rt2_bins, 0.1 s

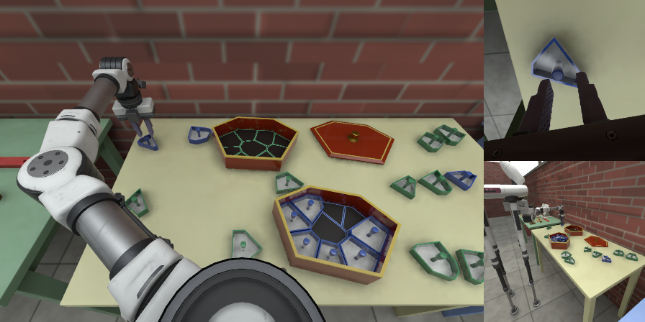R 813 336 69, -1 0 -100, 15 -99 0, 28. Base. Head 0 50. Camera 248 0 582, 64 0 -76, 0 -100 0

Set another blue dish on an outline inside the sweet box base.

0 128 128 128 128 128 128 191 130 130 128 128 128
